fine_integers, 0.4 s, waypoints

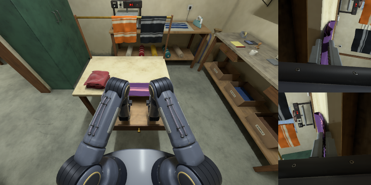R 608 -101 810, 99 0 -17, -17 0 -99, 4. L 609 100 809, 98 -1 -17, 17 0 98, 12. Base. Head 0 50. Camera 51 0 1509, 64 0 -77, 0 -100 0
60807,-10134,80978,-13323,13371,-11222,355,60919,10010,80919,13405,13313,11164,1228,0,0,0,3,8716

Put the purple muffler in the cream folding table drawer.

60694,-10138,80292,-13330,13379,-11216,0,60770,9984,80233,13408,13313,11162,628,-14,2,0,16,8714
